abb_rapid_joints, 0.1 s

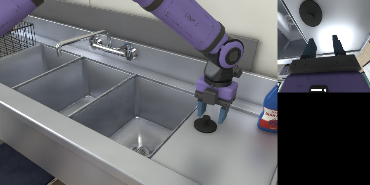R joints 29 51 -3 78 3 51 -33, 866 -447 994, 0 -1 -100, 0 -100 1, 49. Camera 249 -634 1433, 70 49 -52, 58 -81 0
MoveAbsJ [28.5,51.0,-3.5,78.1,3.1,50.6,-32.8], vmax, fine, tool0;
g_MoveTo 49.0;

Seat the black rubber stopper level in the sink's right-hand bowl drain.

MoveAbsJ [28.3,51.3,-3.5,77.7,3.1,50.8,-32.5], vmax, fine, tool0;
